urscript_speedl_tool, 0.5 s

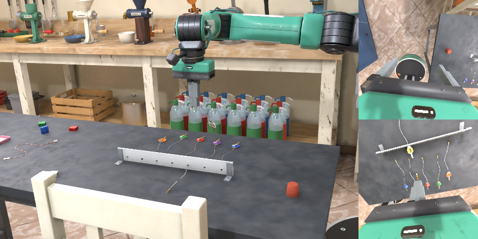R 25 343 1130, 0 100 1, -90 0 44, 0. L 405 264 775, 0 100 0, -86 0 52, 110. Camera 506, -2 33 94, 100 6 0

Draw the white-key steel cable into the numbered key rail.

speedl(in_tool([-0.058, 0.116, 0.005, 0.01, -0.01, -0.07]), a=5) # right
rq_move(255) # right
speedl(in_tool([0.000, 0.000, 0.000, 0.00, 0.00, 0.00]), a=5) # left
rq_move(0) # left
